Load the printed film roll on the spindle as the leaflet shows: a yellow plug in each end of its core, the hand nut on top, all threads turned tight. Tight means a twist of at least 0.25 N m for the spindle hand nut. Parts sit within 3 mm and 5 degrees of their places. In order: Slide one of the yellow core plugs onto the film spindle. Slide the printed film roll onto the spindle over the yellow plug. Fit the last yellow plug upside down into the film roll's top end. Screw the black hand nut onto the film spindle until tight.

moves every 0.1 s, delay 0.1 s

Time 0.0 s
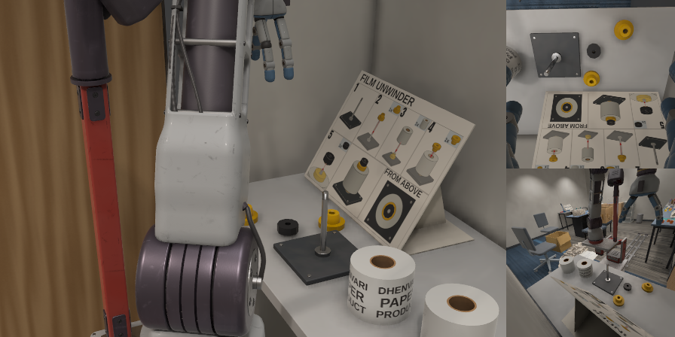C524 R507577542500600501460499592126t518426647i518574647m482574647r482426647e493508449

hold
B495500500
B484500500
B467500500
B452501500
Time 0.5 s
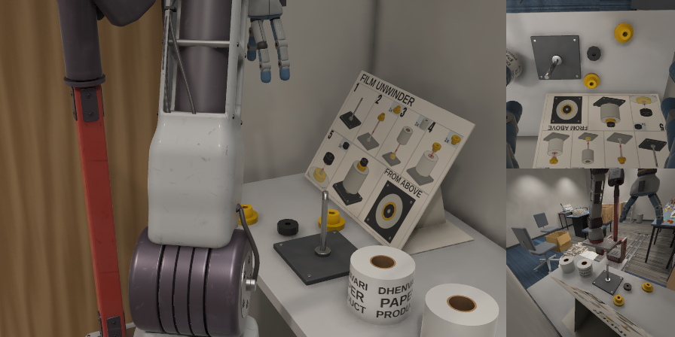C524 R504577541500600501460499592126t518426647i518574647m482574647r482426647e492509448

B443501500
B440500500
B443500500
B452501500
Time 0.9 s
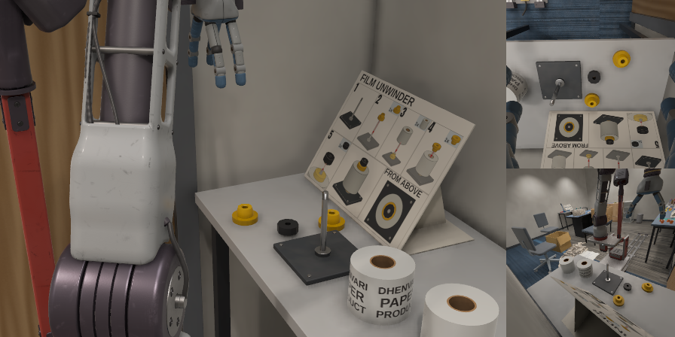C524 R486577533500600501460499592126t518426647i518574647m482574647r482426647e472508440

B467500500
B484500499
hold
hold
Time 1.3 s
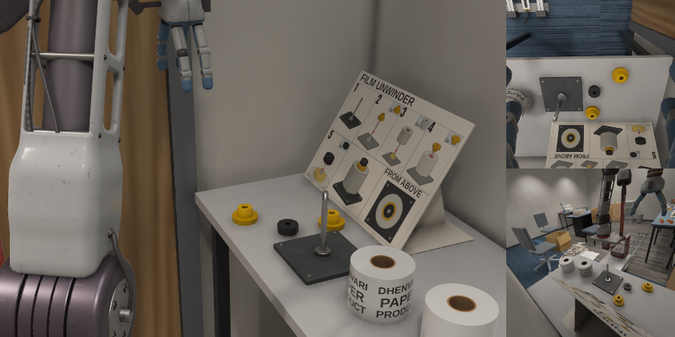C524 R472577527500600501460499592126t518426647i518574647m482574647r482426647e459508434

hold
hold
hold
R505505502502505502500t500501500i500499500m500499500r500501500
R512512505505512504500t500504500i500496500m500496500r500504500
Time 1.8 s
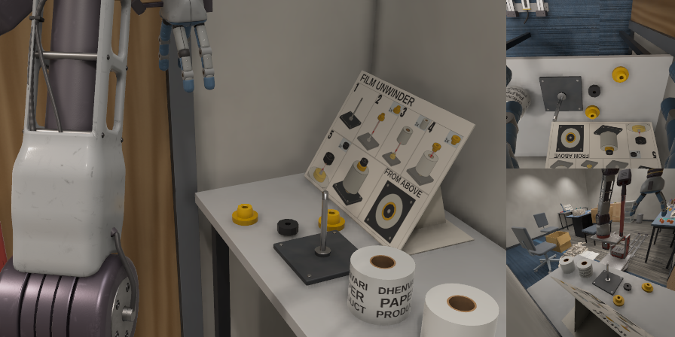C524 R473577527500600501460499592126t518426647i518574647m482574647r482426647e459508434

R523522509510522507500t500505500i500495500m500495500r500505500
R531531513513532509500t500505500i500496500m500496500r500504500
R540538516516541512500t500504500i500496500m500496500r500504500
R545543518517547514500t500503500
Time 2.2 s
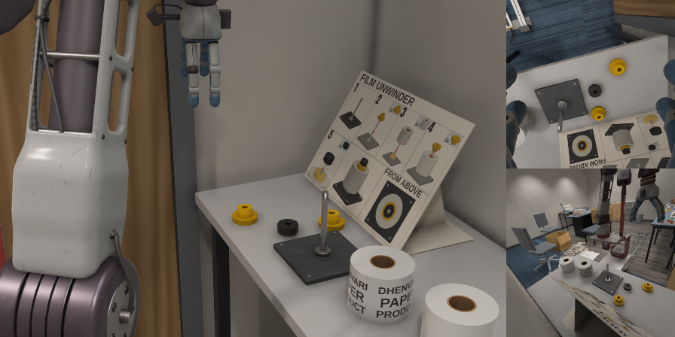C524 R480585531493599513487486598122t518431647i518569647m482569647r482431647e463508433

R548545518518550514500t500506502i500489503m500489503r500511503
R547546519517550514500t500499500i500500499m500500499r500500499
R547546518516550513500t500501500i500497500m500497500r500503500
R547547518516550512500t500511502i500482502m500482502r500518502
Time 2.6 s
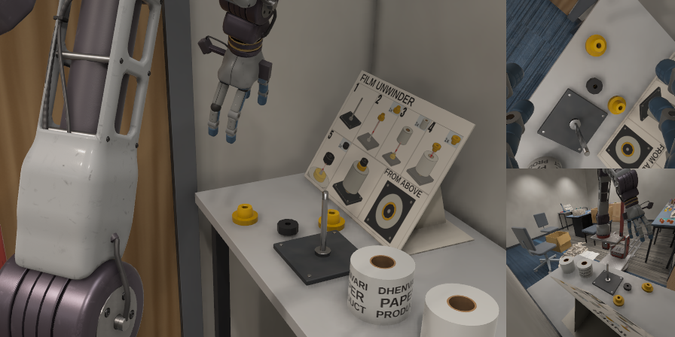C524 R496600538491592537545470584111t518436648i518563648m482563648r482437648e470510434

R547547518515550510500t500500499i500502499m500502499r500498499
R544545517515547509500
R533535513512535506500
R521523508509522503500
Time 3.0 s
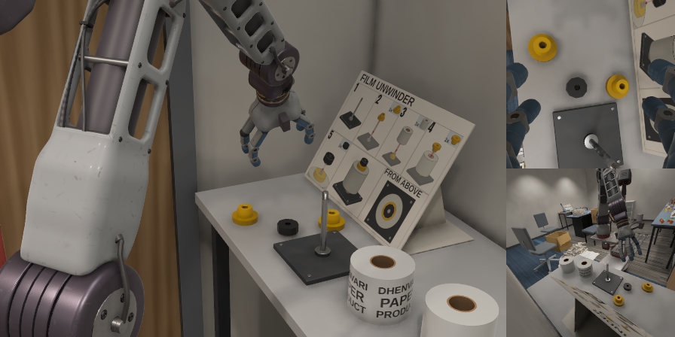C524 R517620547512581557593471522107t518437647i518560648m482560648r482440648e477515442

R513514507506514502500
R512514506505513502500
R512514505505513502500i500501500m500501500r500499500
R512514505505513502500
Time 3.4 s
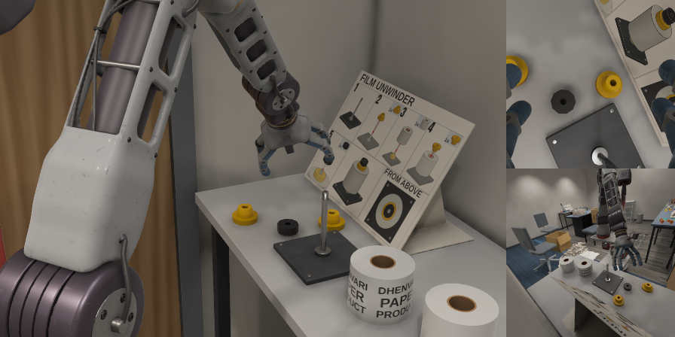C524 R524627550522577560597475497114t518435646i518565647m482565647r482435647e479519448

R513516507507514502500
R523527511513522504500
R532538515519530505500
R536544516521530506500
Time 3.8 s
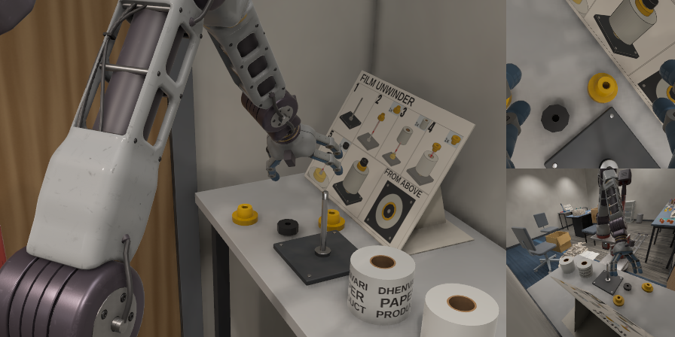C524 R531634553534571562593480470115t518435646i518566647m482566647r482434647e482524454

R533542514518526504500
R525532510512517502500
R516522507507510501500
R508510503
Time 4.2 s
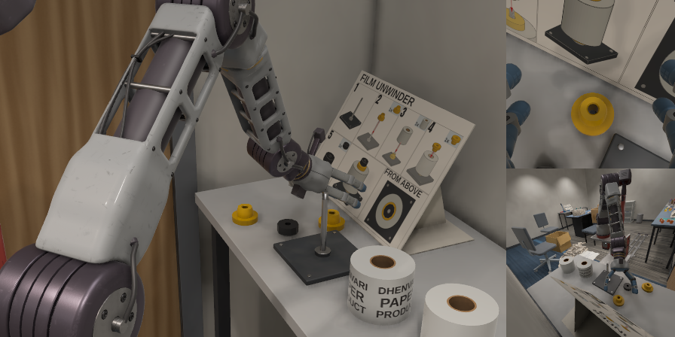C524 R545650559552559562578498437115t518435646i518566647m482566647r482434647e488540467

hold
hold
R500506500t500502500i500498500m500498500r500502500
R500514500t500506500i500495500m500495500r500505500
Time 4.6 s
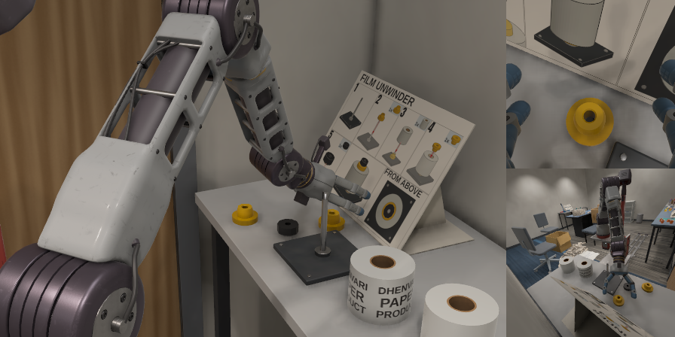C524 R547653560554558562576500434115t518435646i518566647m482566647r482434647e489542469

R499523500t500509500i500492500m500492500r500508500
R499526500t500510500i500490500m500490500r500510500
R499523500t500508500i500489500m500489500r500511500
R500514500t500506500i500488500m500488500r500512500
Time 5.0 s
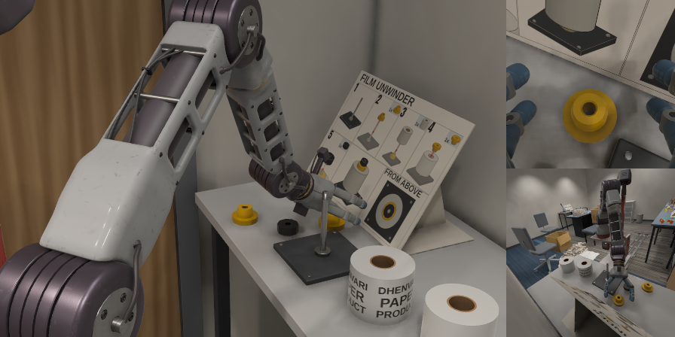C524 R547660560554558562576500435099t518443646i518558647m482558647r482442647e490547472

R500506500t500505500i500488500m500488500r500512500
Rt500505500i500488500m500488500r500512500
Rt500506500i500488500m500488500r500512500
Rt500507500i500488500m500488500r500512500
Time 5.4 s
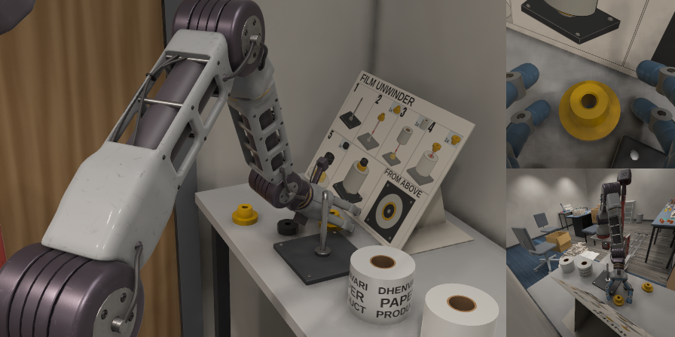C524 R547664560554557562576500435078t518451646i518544647m482544647r482456647e491550474

Rt500508500i500495500m500495500r500505500
Rt500509500i500495500m500495500r500505500
Rt500509500i500496500m500501500r500499500
Rt500502500i500499500m500499500r500501500
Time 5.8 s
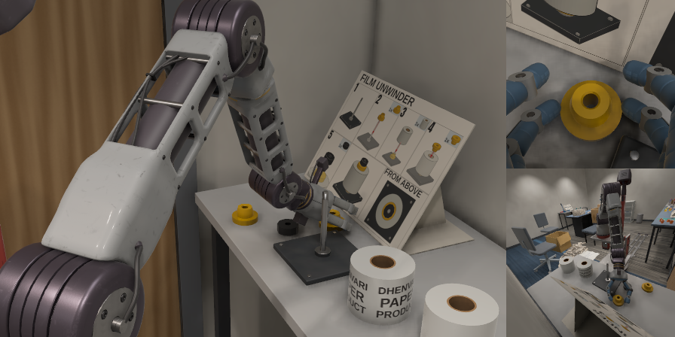C524 R547664560554558562576500435059t518460646i518535647m482536647r482464647e491550474

Rt500506499i500489498m500487498r500513498
Rt500516496i500474492m500471492r500529492
Rt500528492i500460483m500457483r500543483
Rt500523492m500456481r500544481
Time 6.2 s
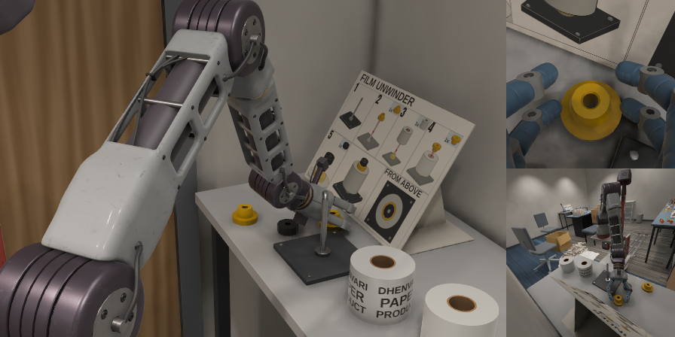C524 R547664560554558562576500435039t518469645i518523645m482534646r482466647e491550474

Rt500490504i500521507m500497501r500503501
Rr500504501
Rm500497501r500505500
Rr500507499
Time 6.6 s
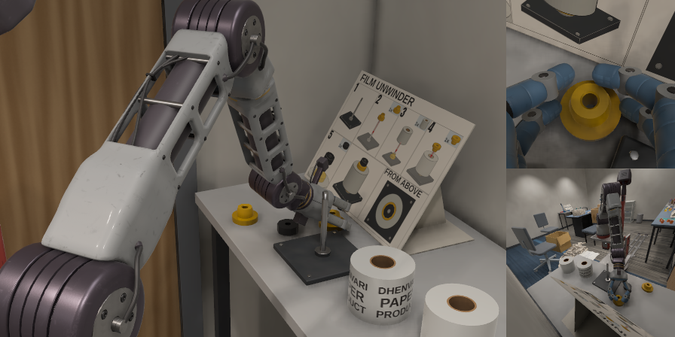C524 R547664560554558562576500435027t518475645i518518644m482535647r482464647e491550474

Ri500504500m500494499r500508499
R500496500m500493499r500508499
R500489500m500492499r500509499
R500476499m500491499
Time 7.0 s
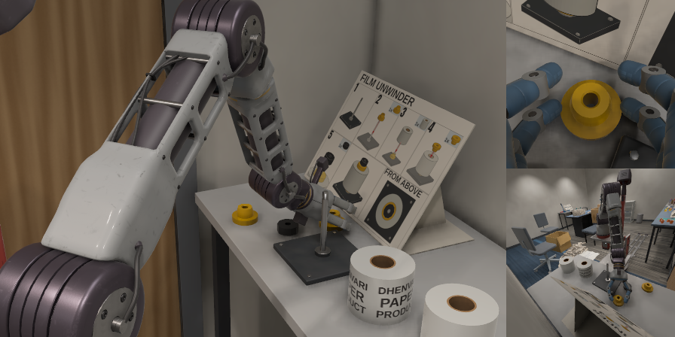C524 R546664560553558562576500435046t518469647i518531647m482535647r482465647e491550474

R500461497m500491498r500510498
R499447494500499500500m500490498r500511498
R496440489500497500500m500489498
R493438482500496500500r500512498
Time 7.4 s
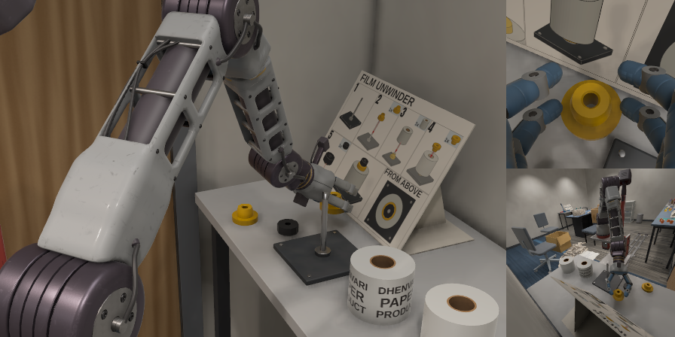C524 R546650559553557562576500435046t518469647i518531647m482535647r482465647e488540467

R490441473500496500500m500488498r500513497
R488449464500496500500m500487498
R485460455500496500500m500486497r500514497
R483473447500496500500r500514497
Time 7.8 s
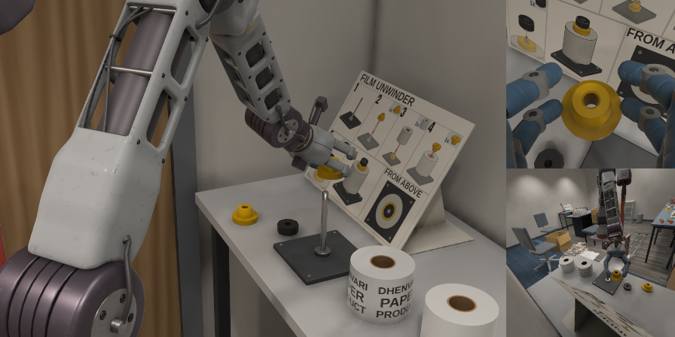C524 R542627549550557565579500439046t518469647i518531647m482535647r482466647e482522450

R480485442500496500500m500485497r500515497
R480496441499497500500m500484497
R480504446499497500500r500516497
R484507457500497501500m500483496r500516496
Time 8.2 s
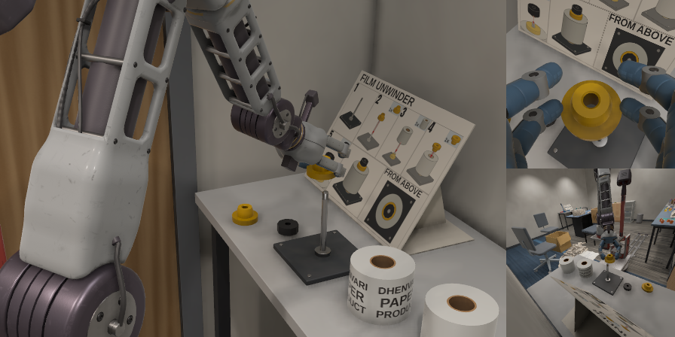C524 R535619526547557568583499444046t518469647i518531647m482534647r482466647e476511433

R488507470r500517496
R493505483m500482496
Rm500482496r500518496
Rm500481496r500519496
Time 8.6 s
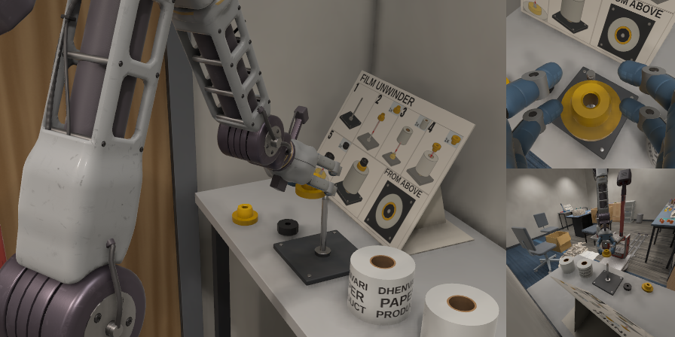C524 R530622513544557569584500446046t518469647i518531647m482534647r482466647e474507426

R500500500500499500500
R500500500m500480495r500520495
hold
Rm500479495r500521495
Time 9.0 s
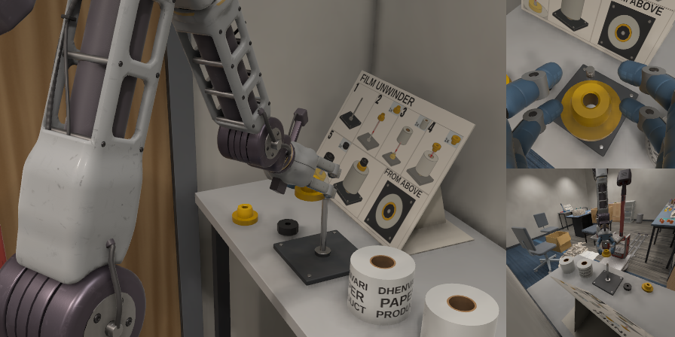C524 R530622512544557569585500447046t518469647i518531647m482534647r482466647e475507426

Rm500479495
R501500501m500478495r500522495
R503500505r500523494
R507500511m500477495
R512501520499500500500r500524494
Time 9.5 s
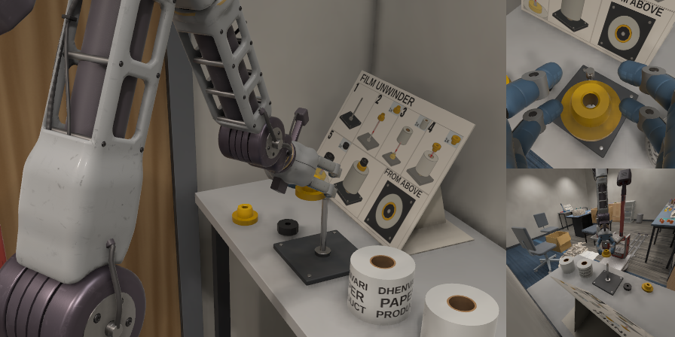C524 R530622513544557569585500447046t518469647i518531647m482534647r482466647e475508426

R516503525m500476494
R516506526r500525493
R514509522m500475494
R509511514r500526493
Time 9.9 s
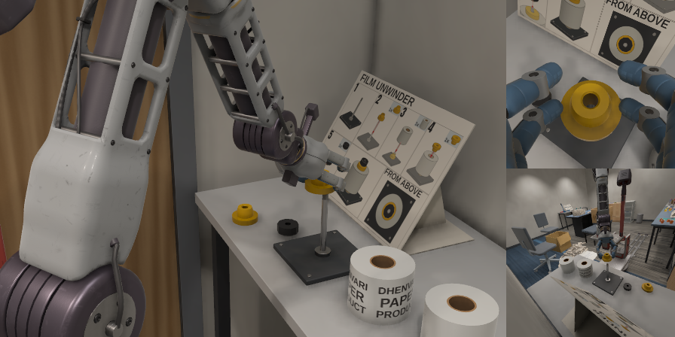C524 R536623522544558569585500447046t518469647i518531647m482534647r482466647e479511432

R504512506m500474494
R501513501m500474493r500527492
R500517501m500473493
R500525500r500528492
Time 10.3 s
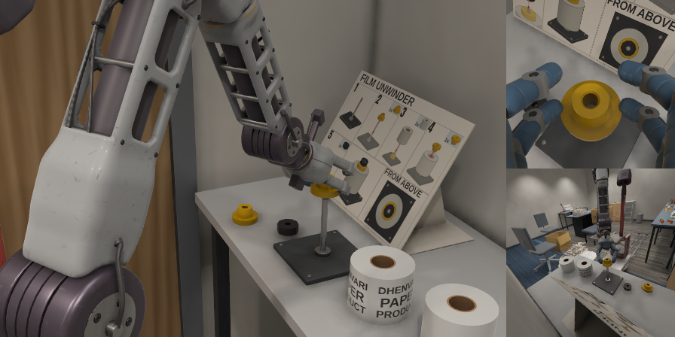C524 R538627526544558569585500447046t518469647i518531647m482534647r482466647e482514438

R500532500
R500538499m500472493r500529492
R500540500m500472492
R500541500m500471492r500530491
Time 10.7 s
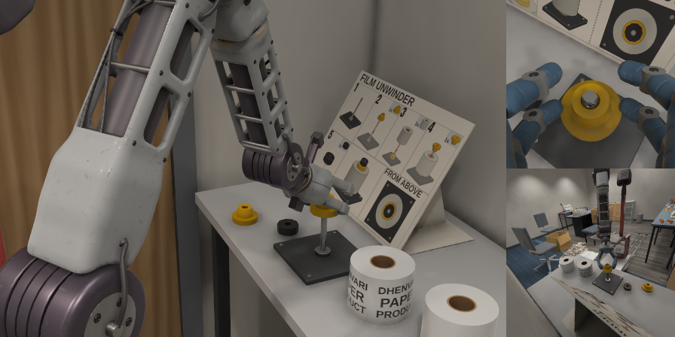C524 R538638526544558569585500447046t518469647i518531647m482534647r482466647e487521445

R500539500
R499534499
R500527499m500470492r500531491
R500516499m500470491r500531490
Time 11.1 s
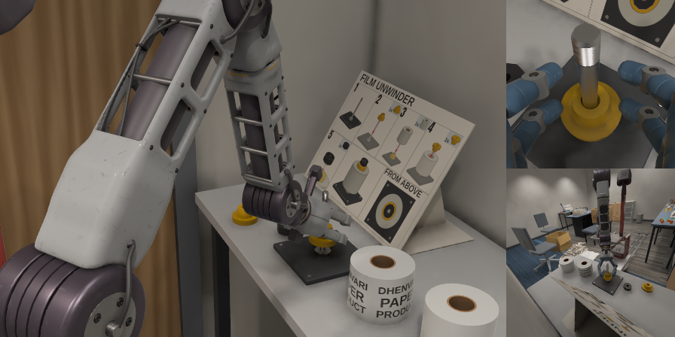C524 R538655526544558569585500447046t518469647i518531647m482534647r482466647e493531455

R500508500m500469491r500532490
R500502500
Rr500533490
hold
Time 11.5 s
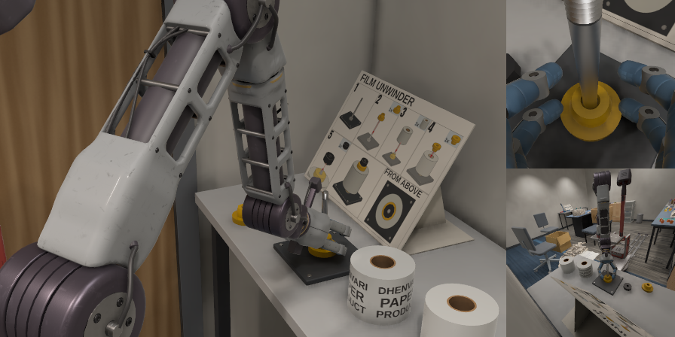C524 R538659526544558569585500447046t518469647i518531647m482533647r482466647e495534458

R500501500m500468490r500534489
Rt500499500i500501500
Rt500496500i500504500m500472491r500531490
R500501500500501500500t500492500i500508500m500475493r500527492
R500501500500502500500t500490500i500511500m500480494r500523493
R500501500500503500500t500489500i500512500m500485496r500518495
Rt500489500i500512500m500490498r500512497
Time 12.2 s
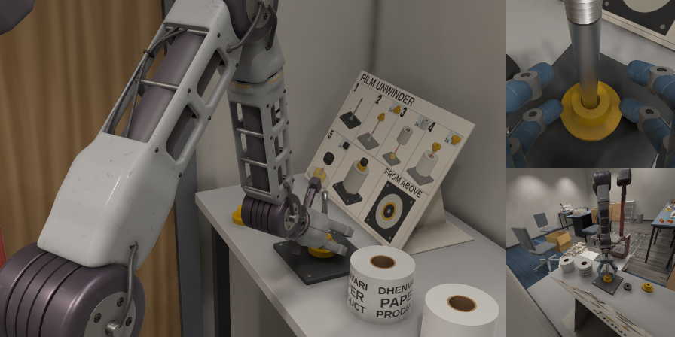C524 R538659526545558568584500445063t518460647i518539647m482534646r482466646e494534458

R500501499500502500500t500489500i500512500m500497500r500506499
R499497497t500489500i500512500m500503501r500498501
R497491495t500489500i500512500m500512502r500491502
R496478489499501501500t500488500i500512500m500519502r500483502
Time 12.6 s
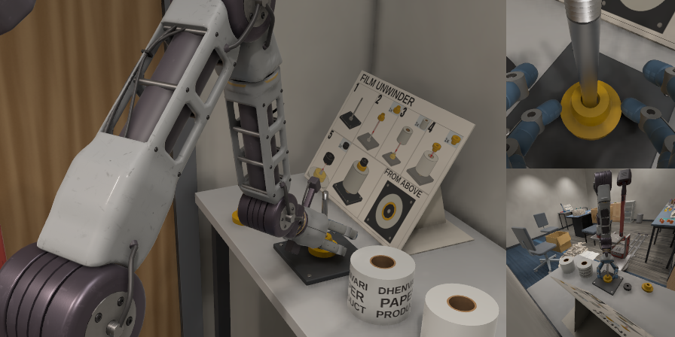C524 R538659526546558567582500443087t518448647i518552647m482535647r482465647e494534459

R494465483497501503500t500488500i500511500m500526500r500474501
R495454475493501506500t500489500i500511500m500525499r500473499
R497450468489502509500t500488500i500511500m500521498r500477498
R503450461486504512500t500493500i500508500m500513498r500486498
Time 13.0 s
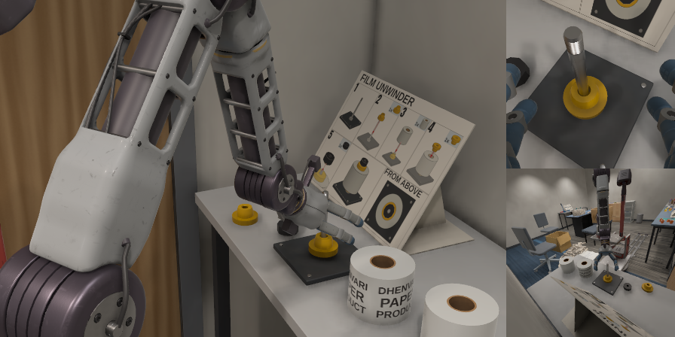C524 R536647519545562564582501442117t518433647i518566647m482561648r482440649e488522447

R509453457484506513500t500495499
R516463458483506514500i500501500
R520476462484507514500t500500499
R525487465484507514500t500501500
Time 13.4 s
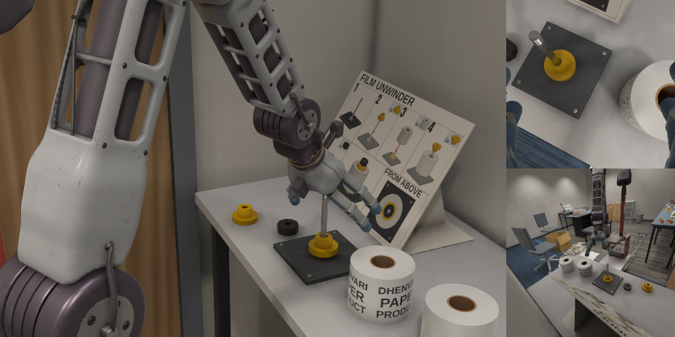C524 R539629501535582545577502436126t518425646i518574647m482573647r482426647e478508425

R532498466481508516500
R537510469478509520500
R538524478478508521500
R532531487480506519500
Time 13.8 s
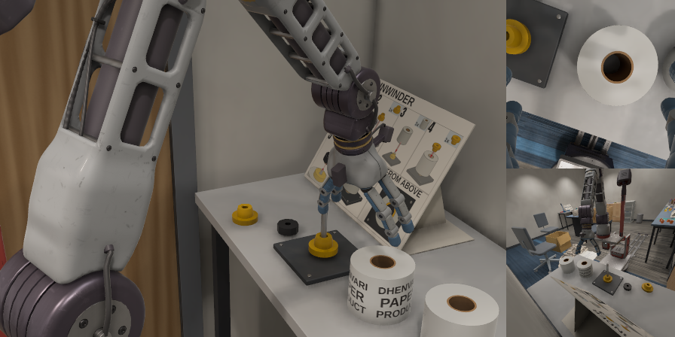C524 R551630487517597518569501428126t518426646i518574647m482573647r482426647e485509423

R522530496486503514500
R513523500491501508500
R506513502496500503500
R502506502498500501500
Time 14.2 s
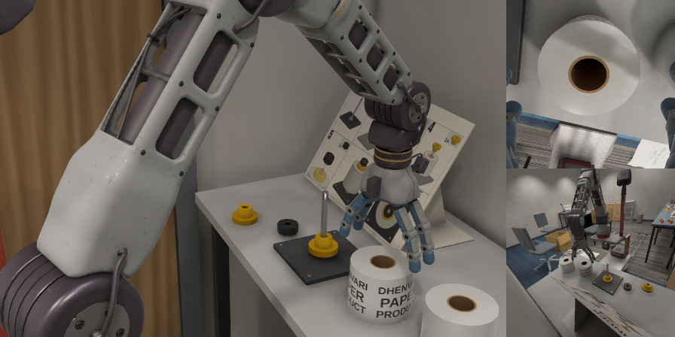C524 R559639485501600502566500425126t518426646i518574647m482573647r482426647e501521434

hold
R500500500
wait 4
R501500501
hold
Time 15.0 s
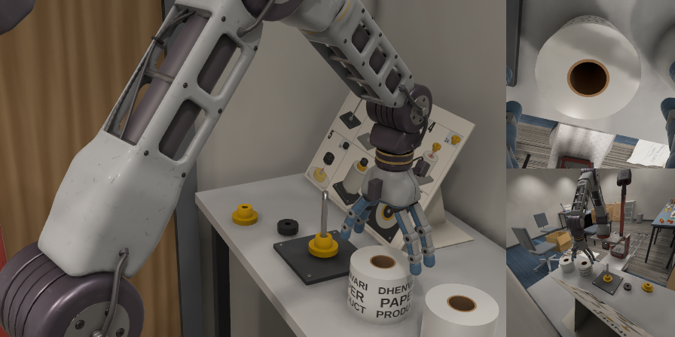C524 R559641485500600500566500425126t518426646i518574647m482573647r482426647e502522435

hold
hold
R500507500t500503500i500497500m500497500r500503500
R500515499t500507500i500494500m500493500r500506500
R499526499t500510500i500491500m500491500r500509500
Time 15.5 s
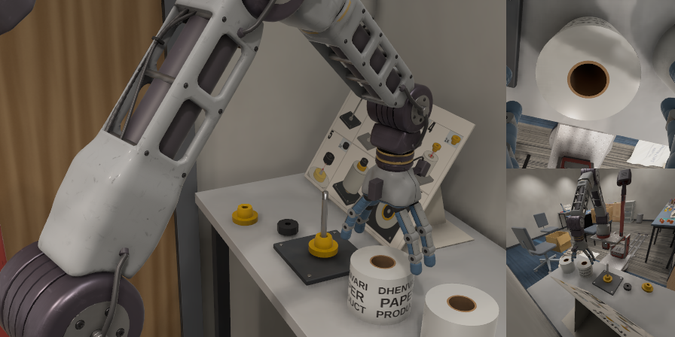C524 R559641485500600500566500425126t518427647i518573647m482573647r482427647e503523436

R499531499t500510500i500490500m500490500r500510500
R499527500t500509500i500490500m500490500r500510500
R500517500501500499500t500507500i500490500m500490500r500511500
R500507500t500500501i500497500m500496500r500499500
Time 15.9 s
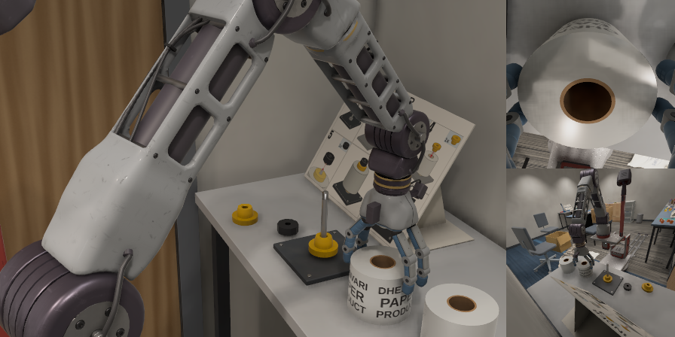C524 R559652485500600500566500425106t518439647i518561647m482561647r482439647e507527439

Rt500492500i500497500m500500499r500497500
Rt500499501i500497500m500496501r500505501
Rt500508501i500487501m500486501r500517501
Rt500517501i500479500m500477500r500525500
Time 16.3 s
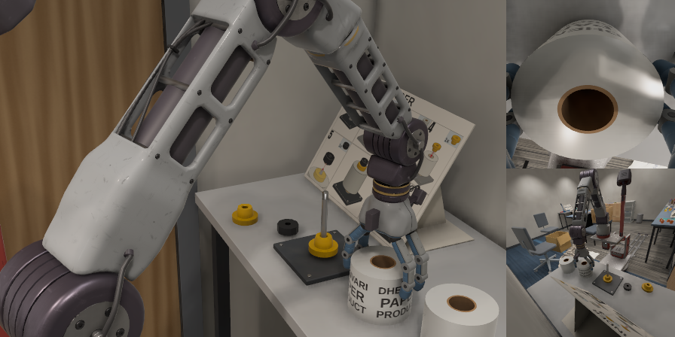C524 R559654485501600500566500425105t518435647i518556647m482557646r482439647e507528439

Rt500515501i500478500m500476500r500527500
Ri500477500m500476500
R500496501
R500489501r500525501
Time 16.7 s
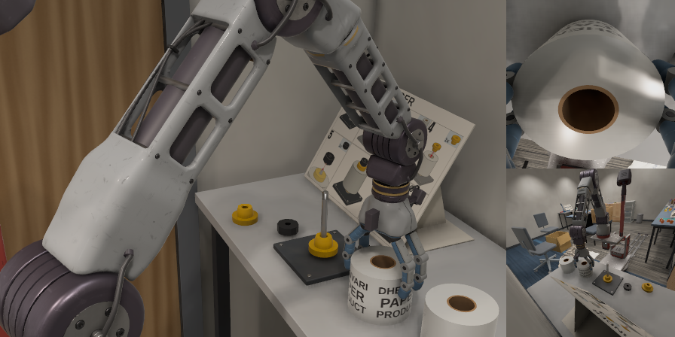C524 R559654485501600500566499425098t519441647i518554647m482555647r482442647e507528439

R499475503500499500500
R498459506500498500500
R496447511500496500500
R493438516500494501500
